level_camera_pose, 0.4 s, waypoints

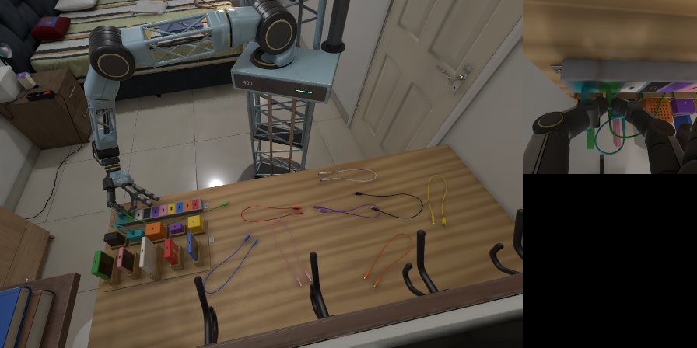R -626 951 506, 24 65 -72, 96 -7 26, 1, tips 0 -14 174, 30 125 157, 0 11 178, -30 114 166. Camera 1016, -3 81 58, 100 4 0
R343738377524565428596493526001t500500500i500500500m500500500r500500500

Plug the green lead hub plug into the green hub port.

R343739376524565428596493525000t500529483i500501499m500453467r500505496
